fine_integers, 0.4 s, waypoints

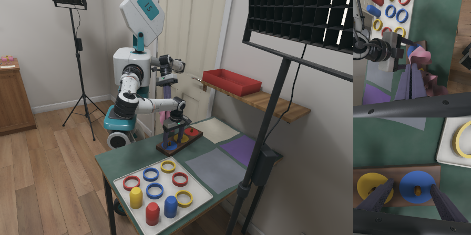R 273 -353 43, -4 7 -100, -85 -53 0, 90. L 245 -244 233, 7 -54 -84, -69 58 -43, 2. Base. Camera 148 -1281 723, 13 87 -48, 99 -10 8
27303,-35304,4272,-27068,15093,1118,8982,24535,-24373,23326,11002,-26641,8206,201,0,0,0

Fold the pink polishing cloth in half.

27262,-35685,2475,-26863,15296,1264,9001,25355,-22568,27814,14154,-24459,7401,62,-7,-4,-2
